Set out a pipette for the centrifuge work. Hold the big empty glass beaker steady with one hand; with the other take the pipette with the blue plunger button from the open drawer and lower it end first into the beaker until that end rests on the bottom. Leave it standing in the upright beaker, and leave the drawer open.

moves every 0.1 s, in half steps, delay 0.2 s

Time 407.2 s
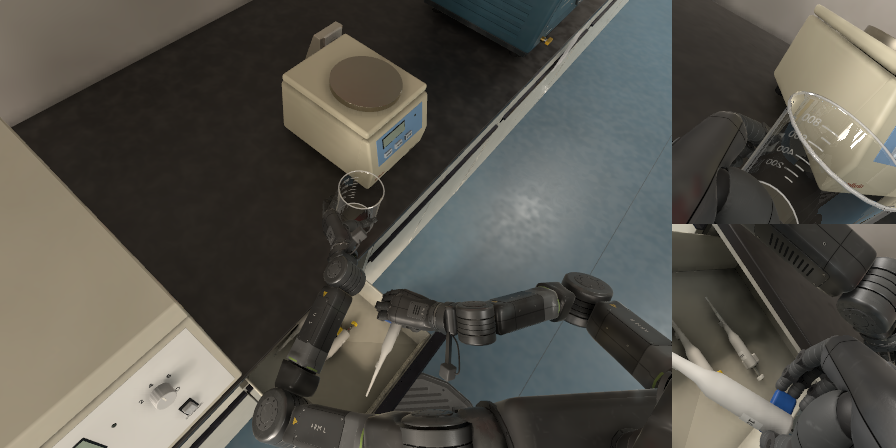C560 R551720318494598518406488531038t514520624i520574625m503573625r488567622l472587610e650696323 L528711386557536574579500439096t516512623i521395625m505399626r488403622l472403606e492708264

R512404559527482503500
R509402562526484502500
R505404563526484502500e513424530
R502404564527484500500
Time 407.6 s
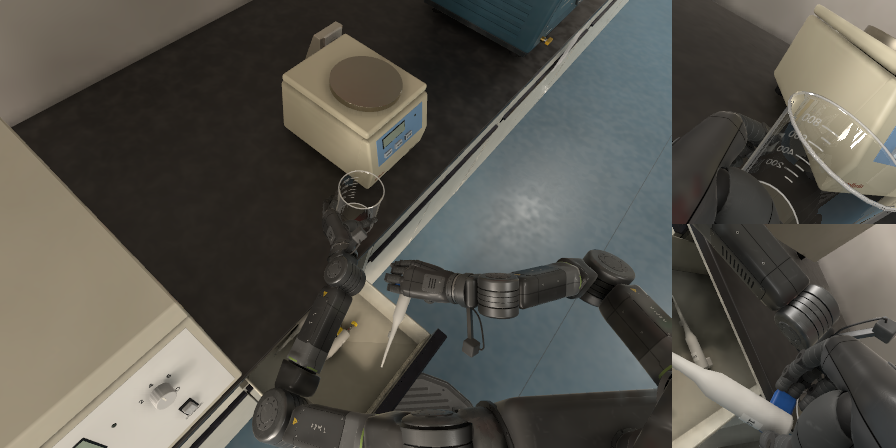C560 R554701330489593535403482516038t514520624i520574625m503573625r488567622l472587610e655683330 L528711386557536574579500439096t516512623i521395625m505399626r488403622l472403606e492708264

R499406564528484501500
R496408564528486501500
R494410567528486501500t504543483m501484495l500499500
R489412569528486499500
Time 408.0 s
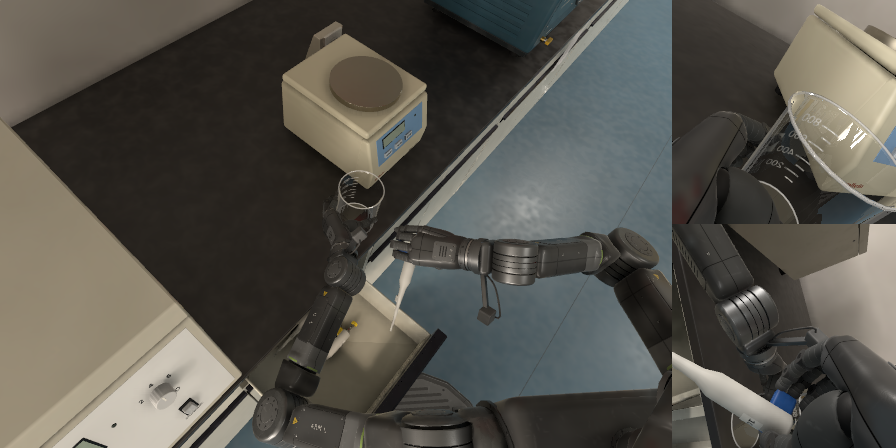C560 R553682344484585550402480502038t514520624i520574625m503573625r488567622l472587610e658669336 L528711386557536574579500439096t516512623i521395625m505399626r488403622l472403606e492708264

R482414570531486498500
R478416572531486498500
R473422572531486498500
R470426572532486497500
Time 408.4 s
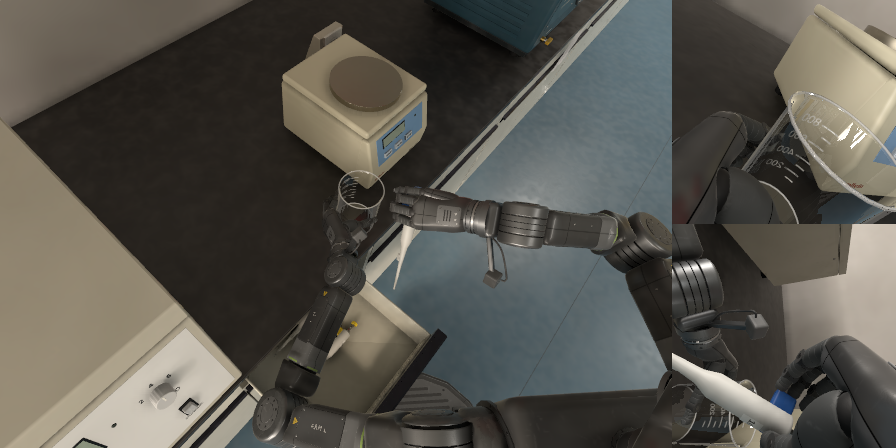C560 R549662361478572566402483487038t514520624i520574625m504573625r488567622l472586610e657654338 L528711386557536574579500439096t516512623i521395625m505399626r488403622l472403606e492708264

R461432576535486497500
R456440576535488497500
R446452578537488495500e449456494
R440462575536488492500e446440489
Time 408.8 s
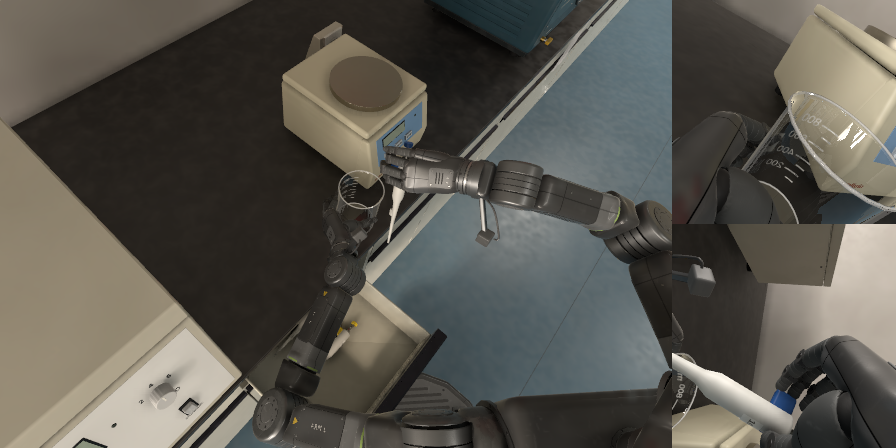C560 R543649374474558577404489476038t514520624i520574625m504573625r488567622l472586610e653647339 L528711386557536574579500439096t516512623i521395625m505399626r488403622l472403606e492708264

R440472570534488493500e441436485 Lt497460501i499532504m500519500
R446480559528490493500e441444482
R462490542521494495500e452466481
R477492525514496496500e463480488
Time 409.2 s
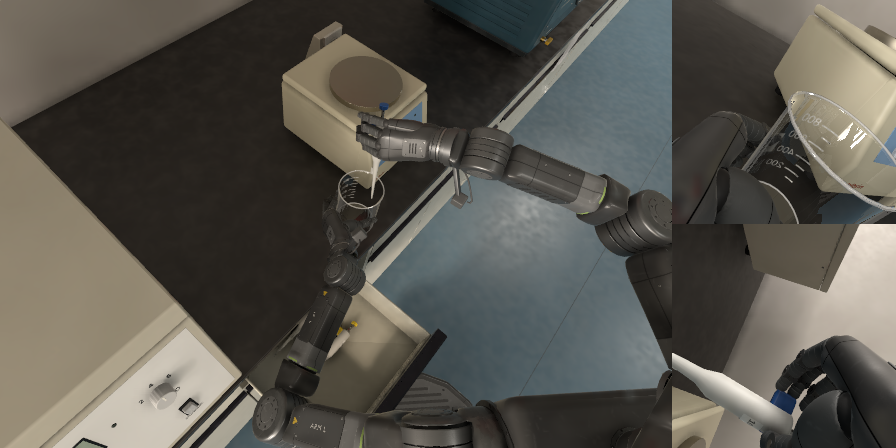C560 R530642390470541586406500467038t514520624i520574625m504573625r488567622l472586610e642636337 L528711387557536574579500439096t516512623i521395625m505399626r488403622l472403606e492708264

R489496512507498498500e480492493
hold
R503498497501500501500
hold
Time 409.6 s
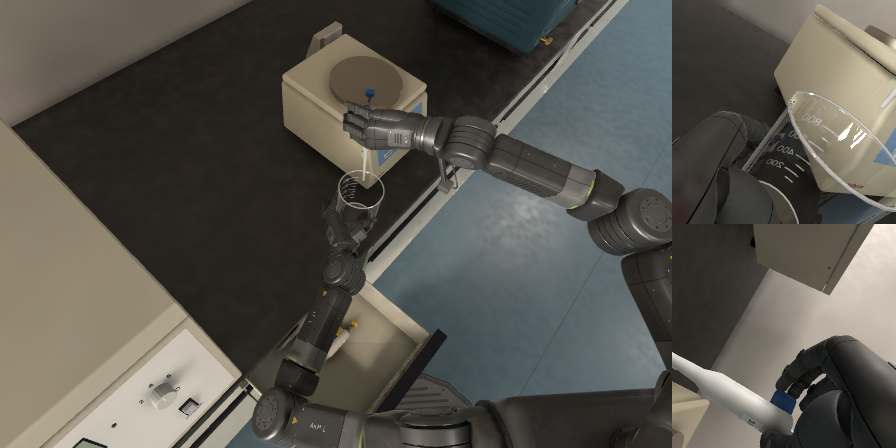C560 R525641395469534589407505465038t514520624i520574625m504573625r488567622l472586610e635631334 L528711387557536574579500439096t516512623i521395625m505399626r488403622l472403606e491708264

hold
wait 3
R501498496
hold
hold
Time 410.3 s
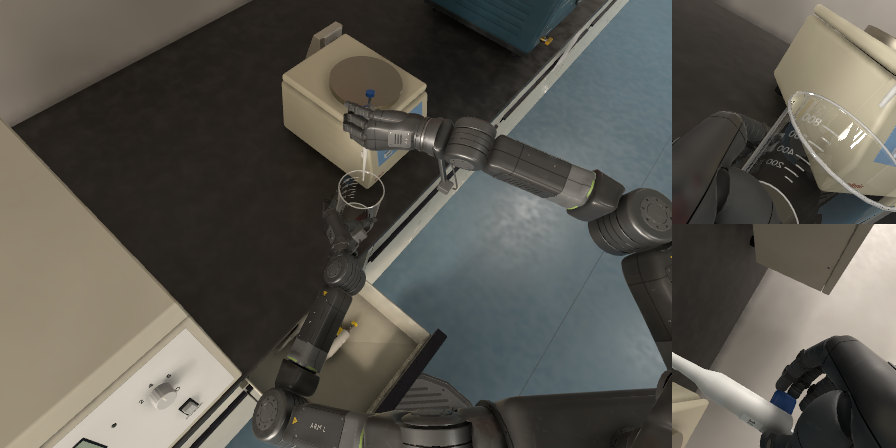C560 R526641395468533589407505465038t514520624i520574625m504573625r488567622l472586610e635631334 L528711387557536574579500439096t516512623i521395625m505399626r488403622l472403606e492708264

hold
R504506498499500499500
R506516500
R509534502496500499500
R509548502493500499500
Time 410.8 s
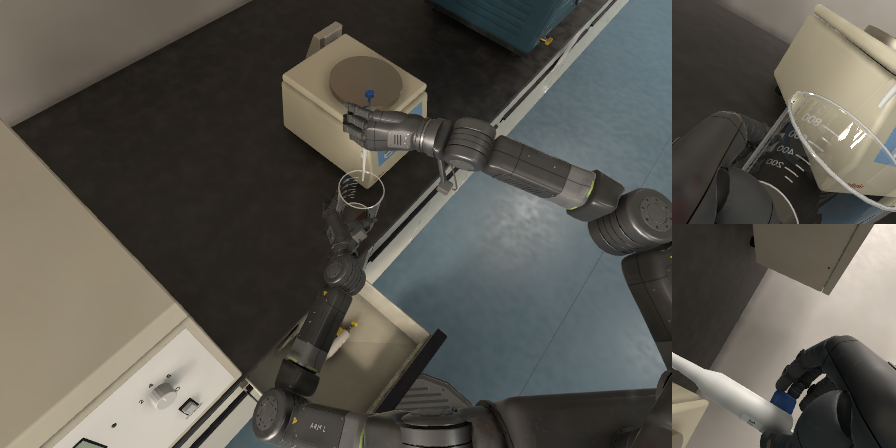C560 R525641395468534589407505465038t514520624i520574625m504573625r488567622l472586610e635632334 L528711387557536574579500439096t516512623i521395625m505399626r488403622l472403606e492708264

R511560502490500499500
R510568501489500498500
R508572500489500498500
R504574498488500495500e493530502
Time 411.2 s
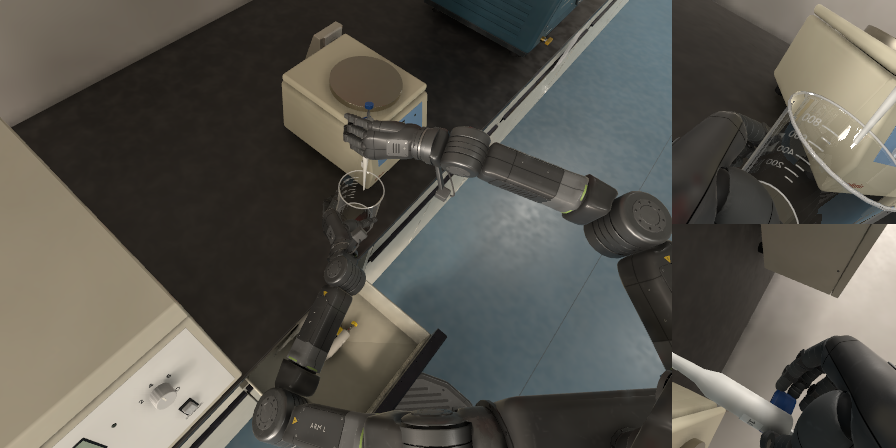C560 R527651395469538587407505464038t514520624i520574625m504573625r488567622l472586610e636636335 L528711387557536574579500439096t516512623i521395625m505399626r488403622l472403606e492708264

R504578496488500495500e497530500
R503576494488500495500
R503576494487500496500
R503570497490500496500m501483494l500499500
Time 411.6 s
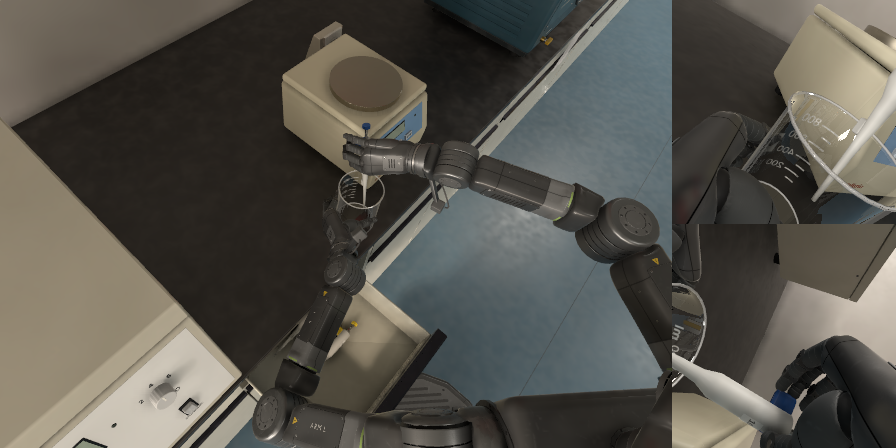C560 R528666395470546584407504464038t514520624i520574625m504573625r488567622l472586610e636643336 L528711387557536574579500439096t516512623i521395625m505399626r488403622l472403606e492708264

R503558500491500498500
R501542499494500497500
R501530499496500499500
R501522499
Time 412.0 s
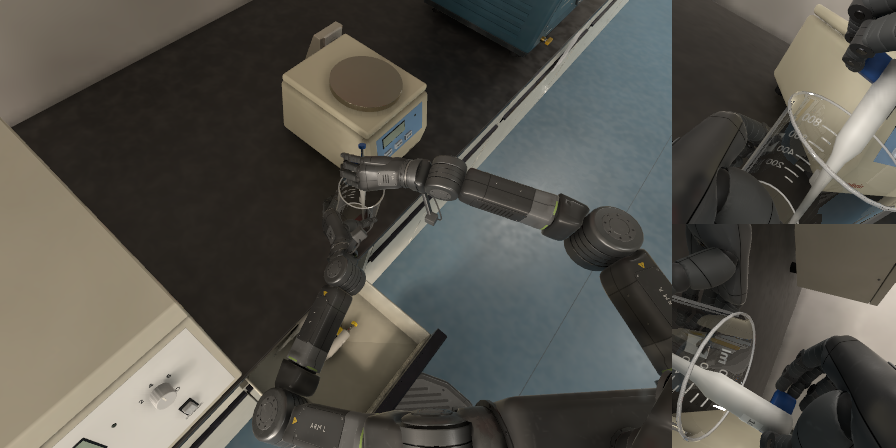C560 R528681395471553580407504464038t514520624i520573625m504573625r488567622l472585610e635650336 L528711387557536574579500439096t516512623i521395625m505399626r488403622l472403606e492708264

R503518500497500500500
R501516499
R501510499
R501506499
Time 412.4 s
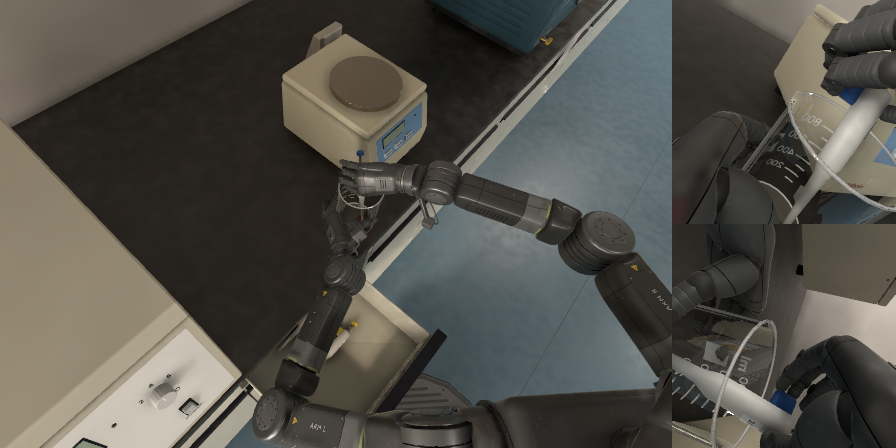C560 R528687395472555579407504464038t514520624i520573625m504573625r488567622l472585610e634654335 L528711387557536574579500439096t516512623i521395625m505399626r488403622l472403606e492708264

R503502500
hold
hold
Rt502523494i501485497m500491497
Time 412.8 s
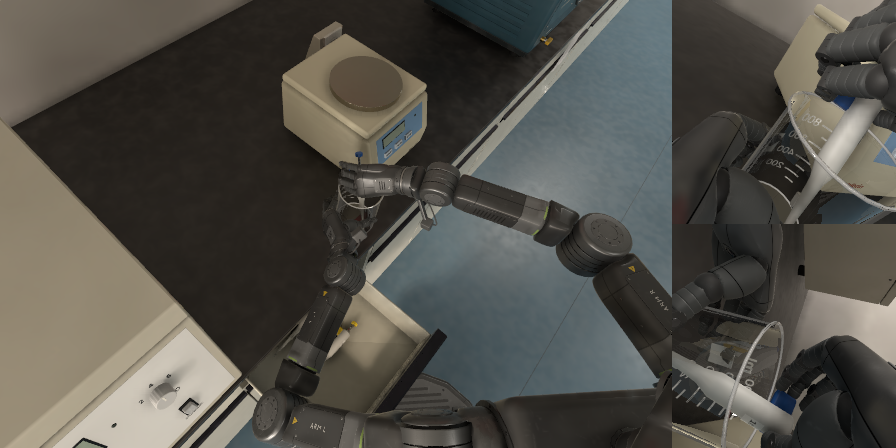C560 R527689395471555578407503464038t513520624i520574625m504573625r488567622l472585610e633655335 L528711387557536574579500439096t516512623i521395625m505399626r488403622l472403606e492708264

Rt501500500i500499500m500499500
Rt500499500i500501500m500501500r500501500l500501500
Rt500499500i499502500m500502500r500502500
Rt500499500i500502500m500502500r500503500l501500501
R503500500t500498500i500502500m500502500r500504500l501501500
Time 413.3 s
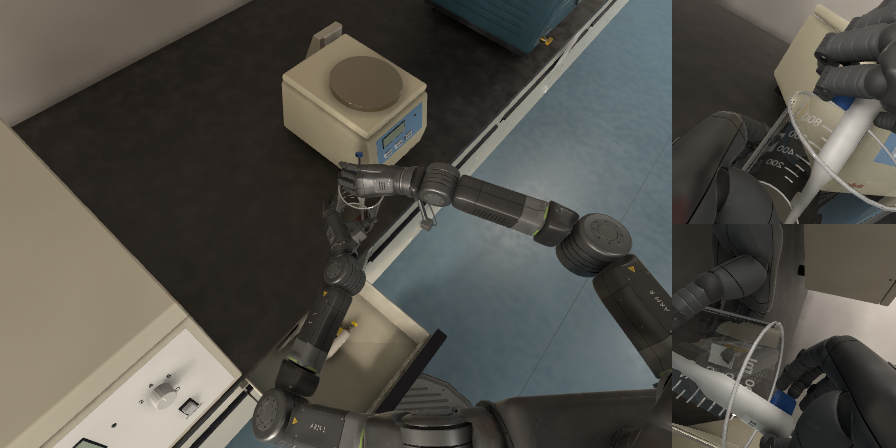C560 R527689395472555578407503464043t513517624i520575626m503575625r488567622l472585610e633655335 L528711386557536574579500439096t516512623i521395625m505399626r488403622l472403606e492708264

Rt501492500i501508500m500508500r500513500l500507498
Rt501493500r500513500l499509497
Rt501496500i501504500m501504500l499506498
Rt501500500i501503500m501500500l500501500 Li500533504r500508501
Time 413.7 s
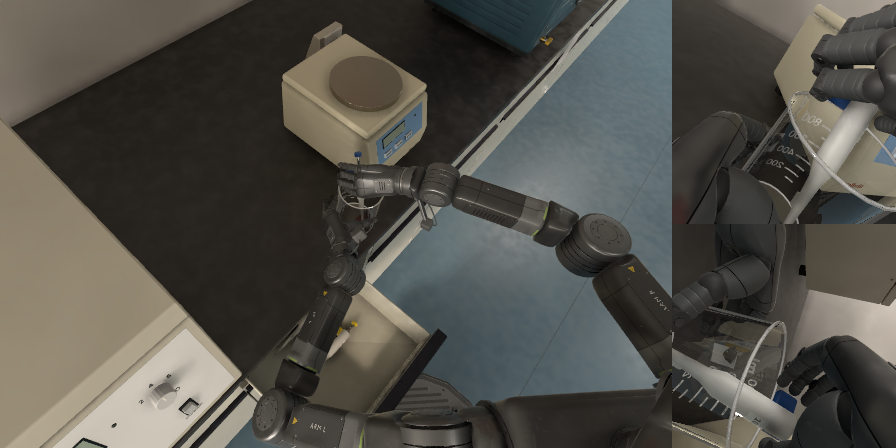C560 R528689395472555578407504464052t514513624i520580626m503581625r488576622l473590609e633655335 L528711386557536574579500439096t516512623i521395625m505399626r488403622l472403606e492708264

R501494496i501503500l501498501
R503492494m500499500l501497501
R504484490i500504499l500496501
R508476485l499499500
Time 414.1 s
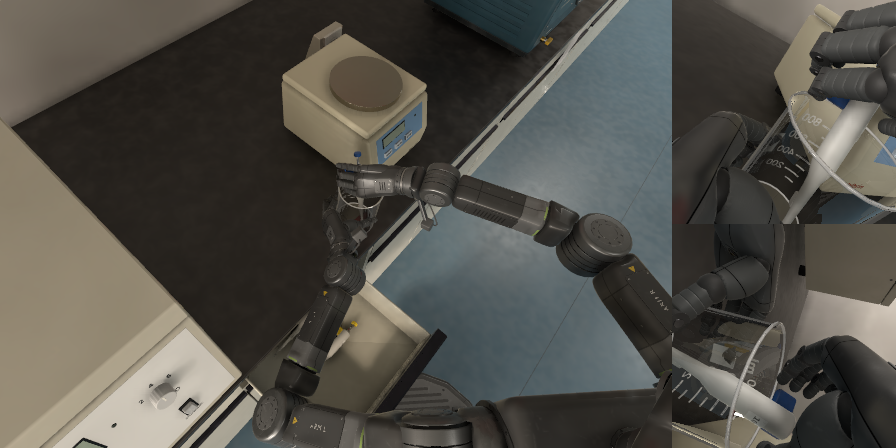C560 R528689395471555578407504464056t515511624i521582626m504582625r488582622l472592608e633655335 L528712387557536574579500439096t516512623i522395625m505399626r488403622l472403606e492708264

R511464475i500499500l499499500e520470507
R514454467i500497500l500498500
R518446457l500496500
R521440447l501496500 L503494497
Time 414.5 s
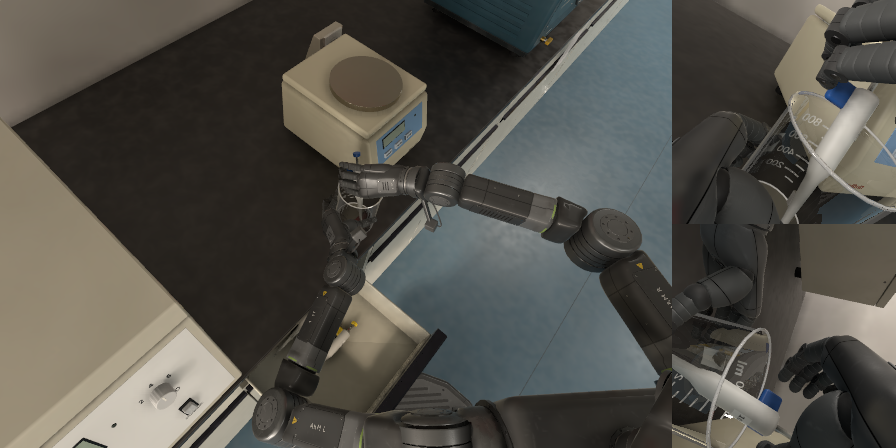C560 R529684392472555578407504464057t515511624i521584625m504582625r488582622l472589609e636652336 L528712387557536574579500439096t516512623i522395625m505399626r488403622l472403606e492708264

R524436441 L500488497500496500500
R525434436 L497482497500492500500
R524436435 L490476496499488499500
R523444442 L481472494497482500500
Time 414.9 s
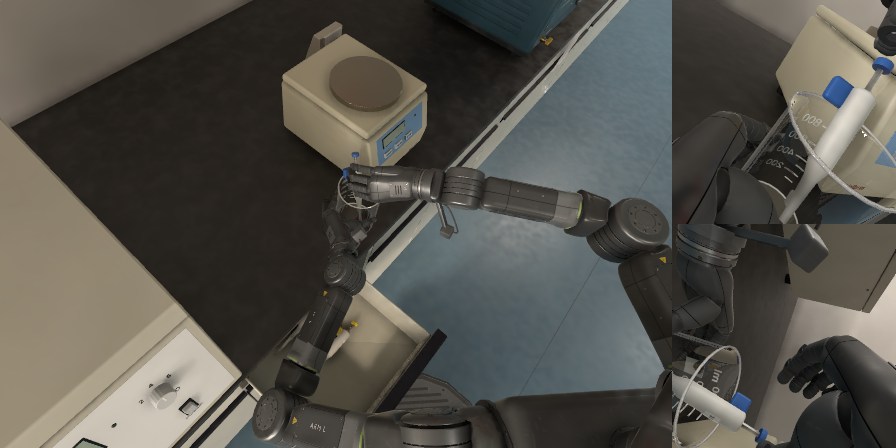C560 R533671380472555579407504464055t515511624i521582625m504582625r488582622l473585609e645643338 L527711386555536575581499441096t514512623i521395625m505399626r488402622l472403606e492709264

R517458454 L468474493497474500500
R514470470 L454478491496466499500e519514503
R508482483 L440482489496462499500e516512503
L424484488496460499500e510508501
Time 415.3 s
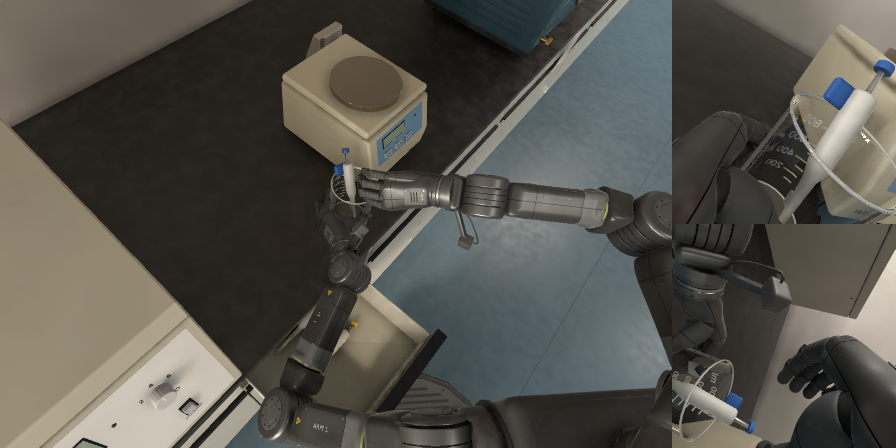C560 R536663371471555579407504464055t515511624i521582625m504582625r488582622l473585609e649639338 L522707386545538581588498452096t514512623i521395625m505399626r488402622l472403606e494710265

L413488486499460499500e506506500
L403488485499462499500e501500499
L397490485499464501500e497498500
L393488484499464501500e493494502
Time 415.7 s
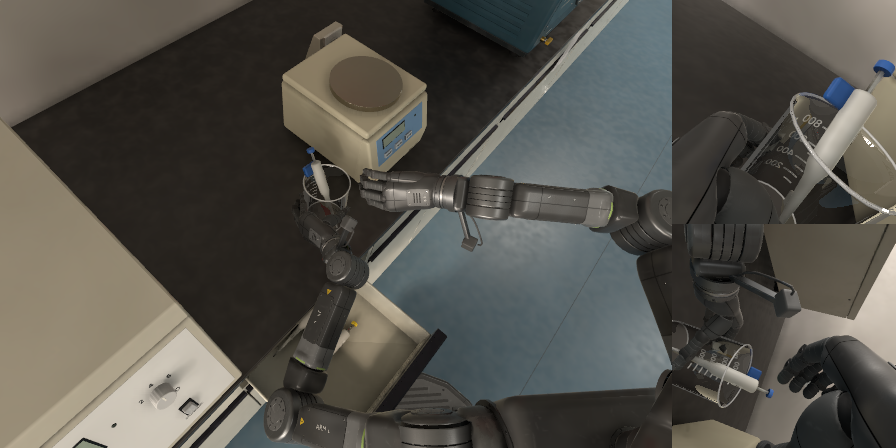C560 R537661370472555578407504464055t515511624i521582625m504582625r488582622l473585609e650638338 L502705384519540590598496481096t514512623i521395625m505399626r488402622l472403606e496712265

R503498497 L393490484500464500500e492494503
L392492486501466501500t500460501i499533504e492492506
L392494486500468503500e493492507
L392494486500468503500e492490512
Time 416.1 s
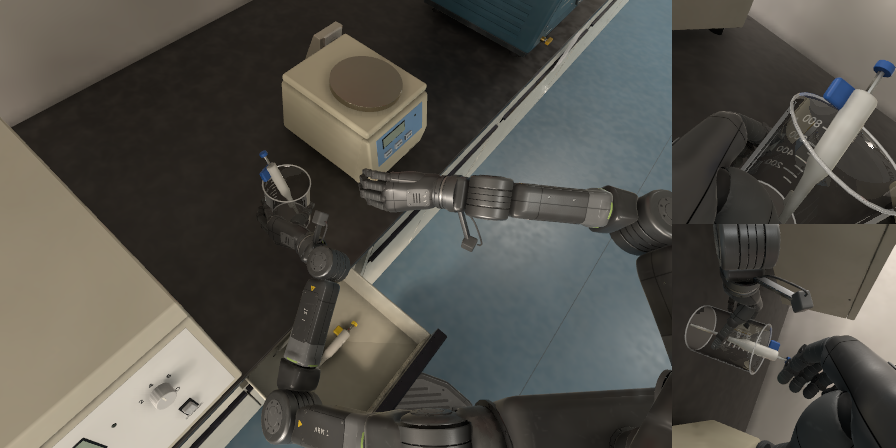C560 R537661370472555578407504464055t515511624i521582625m504582625r488582622l473585609e650638338 L482704381500540591600496502096t514512623i521395625m505399626r488402622l472403606e495711265

L392494486501468501500e492488515
L392496486503468503500e492488517
L392498486502466504500e494488524
L393500487503466506500e494488530
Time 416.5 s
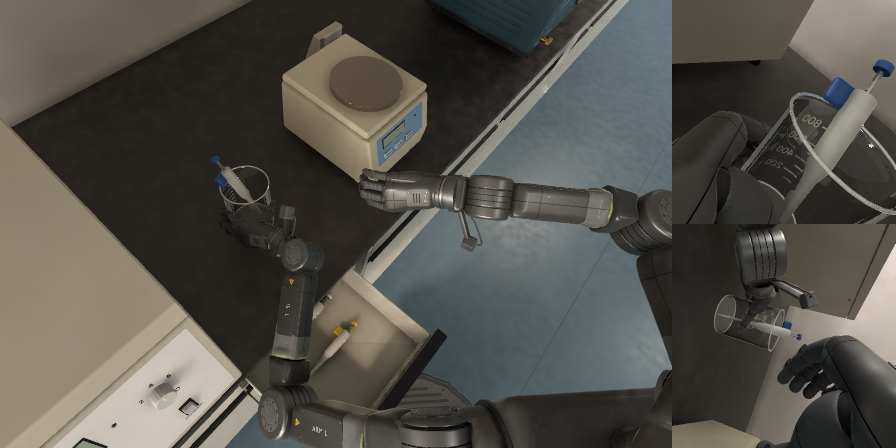C560 R537661370472555578407504464055t515511624i521582625m504582625r488582622l473585609e650638338 L459704379479540589597497524096t514512623i521395625m504399626r488402622l472403606e494709267

L396502487503468506500e497486533
L406502488504470504500t501460501e499486534
L422506488503474503500e500486533
L441510490502480504500e501488528
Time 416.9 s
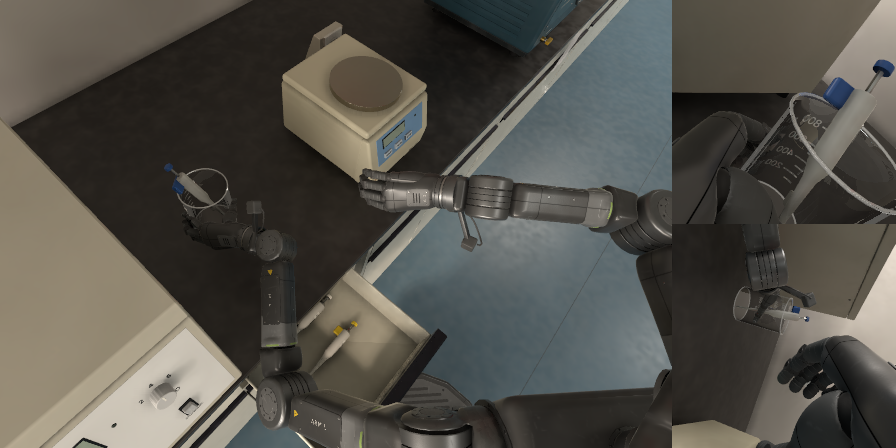C560 R536661370472555578407504464055t515511624i521582625m504582625r488582622l473585609e650638338 L437705377459538583590499545096t514512623i521395625m504399626r488402622l472403606e493707272

L461512492500486503500e502492518
L481514494
L494516495
L500512494
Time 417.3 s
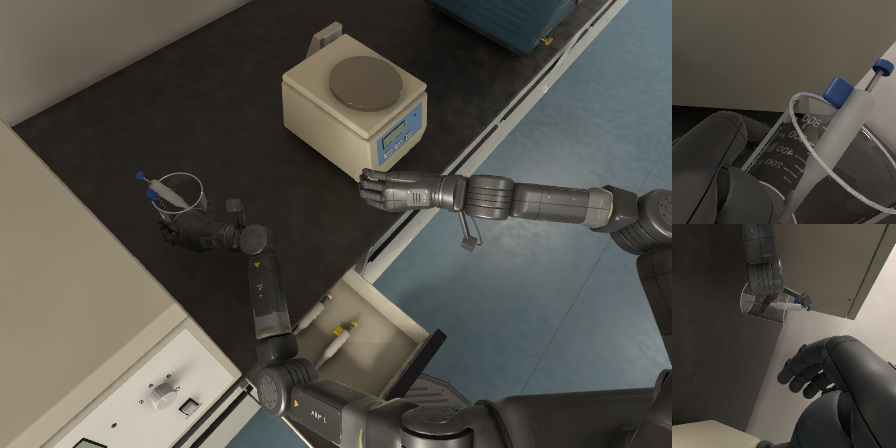C560 R536661370472555578407504464055t515511624i521582625m504582625r488582622l473585609e650637338 L425708375448536577583500556096t515512623i521395625m504399626r488402622l472403606e493704278

L501508496
L503504497
L503502497
hold
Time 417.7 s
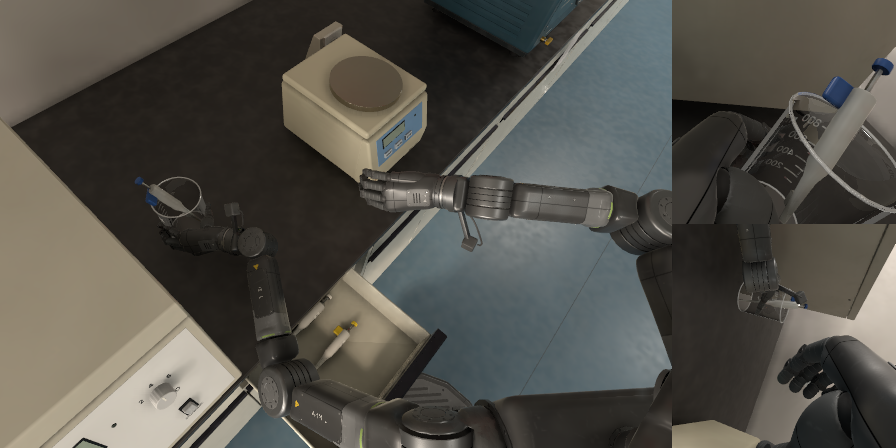C560 R537661370472555578407504464055t515511624i521582625m504582625r488582622l473585609e650638338 L424711375448536577583500556096t515512623i521395625m504399626r488402622l472403606e493705278

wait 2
L501500499t500480503i499516504m500510501r500504501l500499500
R503498497 Lt499500500i500499500m499500500r499500500l500499500
Lt499501500m500499500r500499500
Lt499501500i500498499m500499500r500499500l500499499
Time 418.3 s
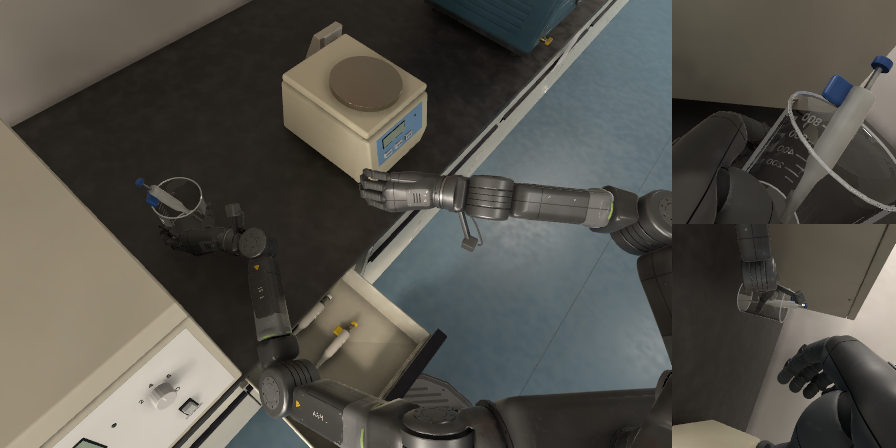C560 R537661370472555578407504464055t515511624i521582625m504582625r488582622l473585609e650638338 L424712374448536577583500556096t517512623i521396625m505399626r488402622l472403606e493705278

L501498499t499500500i500498499m500498500r500498500l500497499
Lt499500500i500497499m500497500r500497500l500496498
Lt499505497i500489494m500492497r500488497l499489494
Lt499511494i500488492m500487493r500483493l500486491
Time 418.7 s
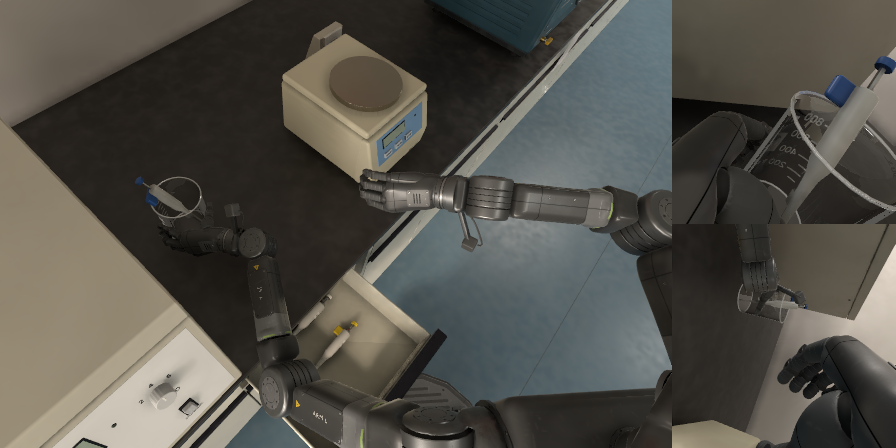C560 R537661370472555578407504464055t515511624i521582625m504582625r488582622l473585609e650638338 L424712374448536577583500556096t516517622i521394624m505396626r488400622l473402606e493705278

Lt499509493i500486491m499488493r500485493
Lt500504497i500493495
Lt500499499i500500499l499496496
Lt500498501
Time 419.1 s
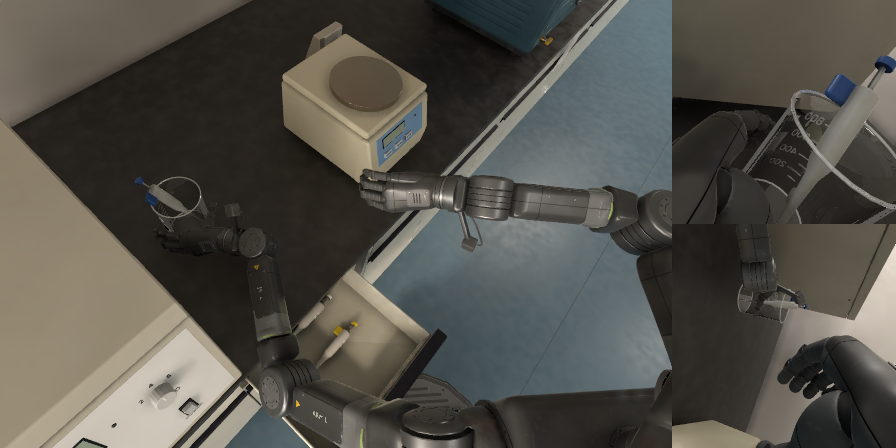C560 R537661370472555578407504464055t515511624i521582625m504582625r488582622l473585609e650638338 L424712374448536577583500556096t515526615i521380616m504383619r488383615l473388597e494705278

hold
hold
L504494496
L507492490
L513490482
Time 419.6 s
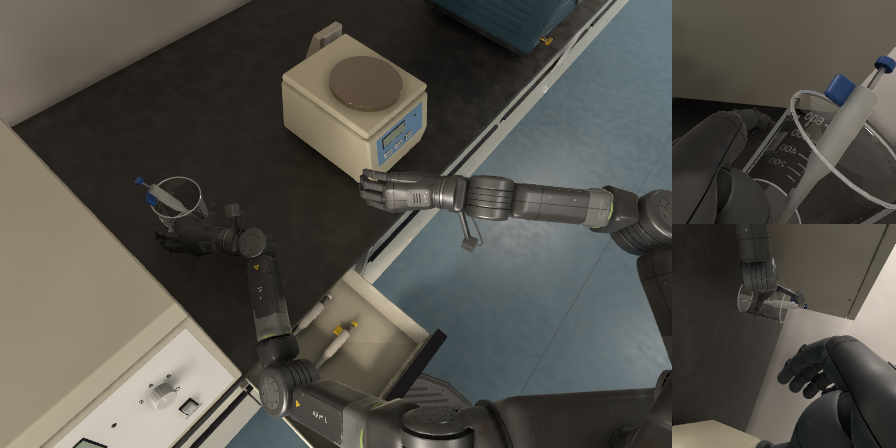C560 R537661370472555578407504464055t515511624i521582625m504582625r488582622l473585609e650638338 L424712374448536577583500556096t515524617i521383617m504382618r488381614l472388596e493705278

L520484472
L528476460
L536470449e492510449
L541464440e490510442
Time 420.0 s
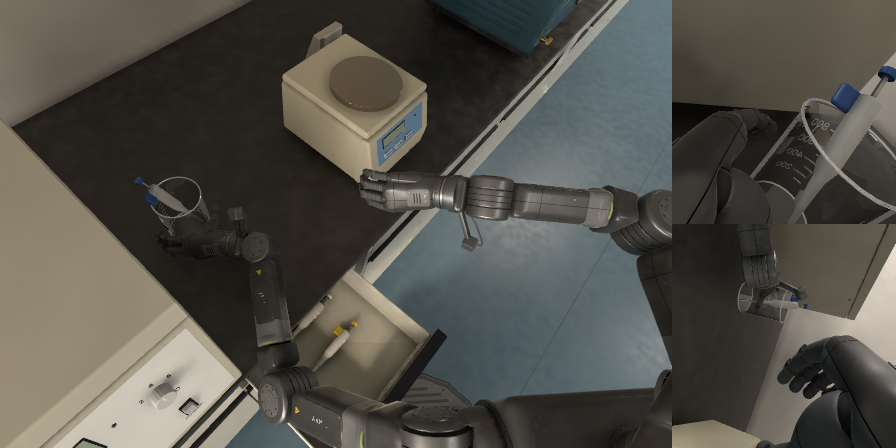C560 R537661370472555578407504464055t515511624i521582625m504582625r488582622l473585609e650638338 L427710371448536577583500556096t515524617i521383617m504382618r488381614l472388596e493706274

L545460435e491508441
L545458435e494508444
L541462443e498504452
L532470456e498502463
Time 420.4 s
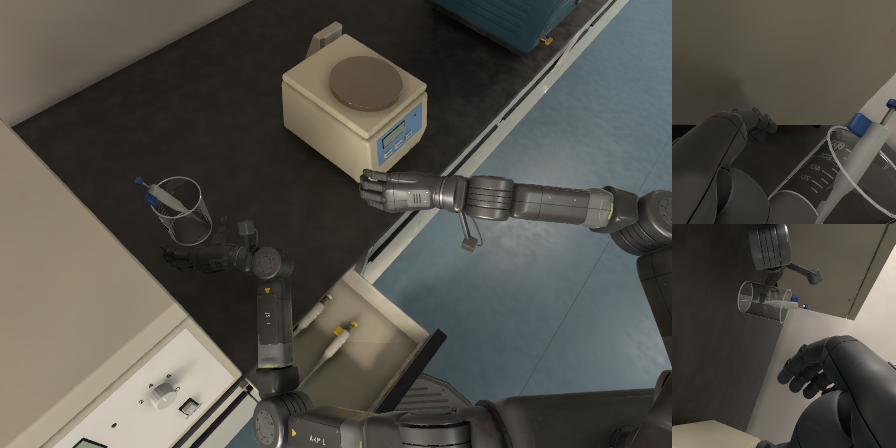C560 R537661370472555578407504464055t515511624i521582625m504582625r488582622l473585609e650638338 L435704359448536577583500556096t515524617i521383617m504382618r488381614l472388596e492708263

L521478471e497500476
L513486482
hold
L503496497
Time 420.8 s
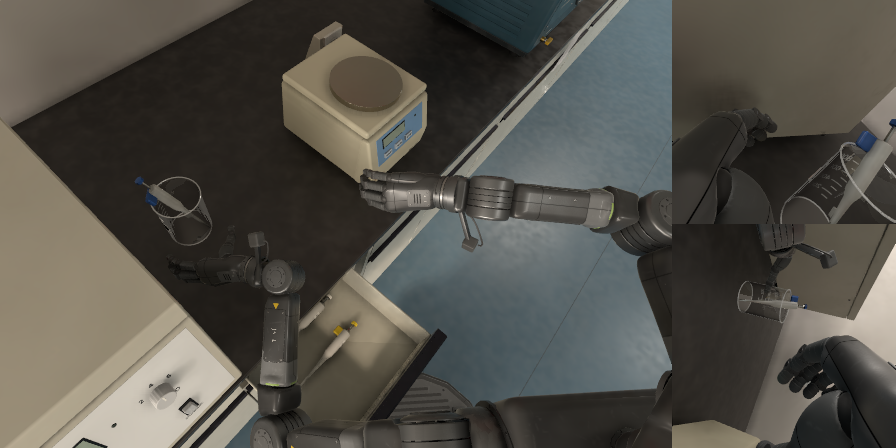C560 R537661370472555578407504464055t515511624i521582625m504582625r488582622l473585609e650638338 L440699351448536577583500556096t515524617i521383617m504382618r488381614l472388596e491709255

hold
hold
hold
hold
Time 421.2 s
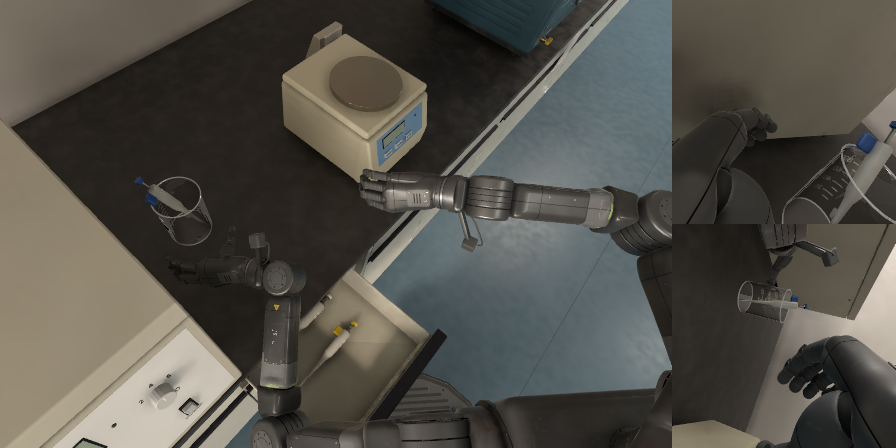C560 R537661370472555578407504464055t515511624i521582625m504582625r488582622l473585609e650638338 L440698350448536577583500556096t515524617i521383617m504382618r488381614l472388596e491709255

hold
hold
hold
hold
